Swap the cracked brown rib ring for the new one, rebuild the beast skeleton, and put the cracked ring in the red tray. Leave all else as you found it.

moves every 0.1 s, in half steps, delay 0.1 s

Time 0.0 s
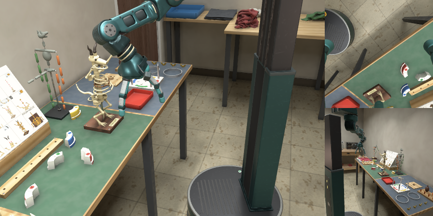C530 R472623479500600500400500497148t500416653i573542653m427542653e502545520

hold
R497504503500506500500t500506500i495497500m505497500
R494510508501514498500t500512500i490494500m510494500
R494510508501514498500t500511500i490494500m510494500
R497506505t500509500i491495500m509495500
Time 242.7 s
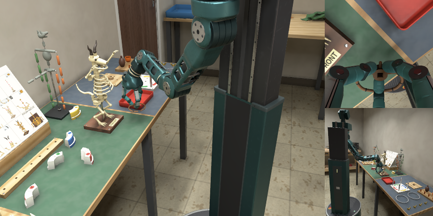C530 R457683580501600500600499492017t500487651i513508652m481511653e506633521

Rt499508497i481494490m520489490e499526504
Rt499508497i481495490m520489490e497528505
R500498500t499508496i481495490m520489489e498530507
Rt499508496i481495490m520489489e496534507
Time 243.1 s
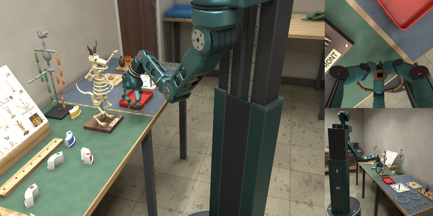C530 R457682580500600500600500492017t500487652i513508652m481511653e506639522

Rt499508496i481495490m520489489e496534507
Rt499508496i481495490m520489489e496534509
Rt499508496i481495490m520489489e494532510
Rt499508496i481495490m520489489e495532512
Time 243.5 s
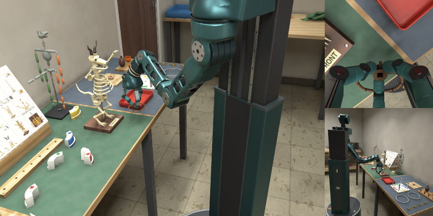C530 R457682580500600500600500492017t500487652i513508652m481511653e505647524

Rt499507496i481495490m520489489e495532512
Rt499507496i480495490m520489489e493532512
Rt499507497i480496490m520489489e493530512
Rt499507497i481496490m520489489e493530512
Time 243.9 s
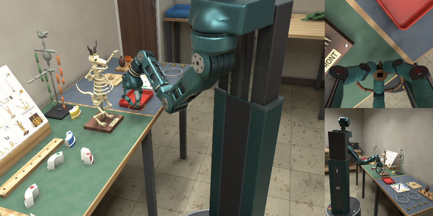C530 R457682580500600500600500492017t500487651i513508652m481511653e504653527

Rt499507497i481496490m520489489e493528514
Rt499507497i481496490m520489489e493528514
R500500500t499507497i480496490m520489489e493524512
Rt499507497i480496490m520489489e495520512
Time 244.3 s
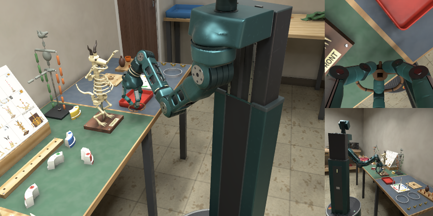C530 R457682580500600500600500492017t500487652i513508652m481511653e502659529

Rt499507497i480496490m520489489e496516509
Rt499507497i480496490m520489489e496514507
R500500500t499507497i480496490m520489489e498512507
Rt499507497i480497490m520489489e499510504
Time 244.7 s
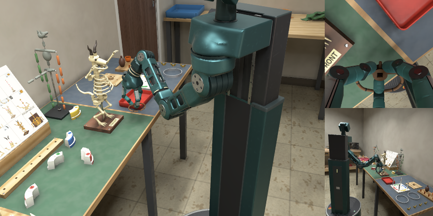C530 R457682580501600500600500492017t500487652i513508652m481511653e501662531

R500502500t499507497i480497490m520489489
Rt499507496i480497490m520489489
Rt499507496i480497490m520489489
Rt499507497i480497490m520489489
